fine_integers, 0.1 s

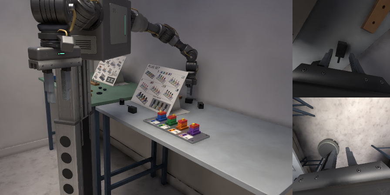R 201 -596 342, 0 1 -100, -44 -90 0, 28. L 420 659 62, 0 -1 -100, 16 99 -1, 52. Base. Camera 557 -1112 503, -24 93 -26, 97 26 2
20146,-59554,34173,-30570,7019,77,2848,41998,65865,6172,2556,31296,-110,5164,0,0,0

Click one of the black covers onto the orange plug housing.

20147,-59568,34165,-30568,7018,80,2848,41884,65780,5211,2552,31284,24,5164,0,1,2
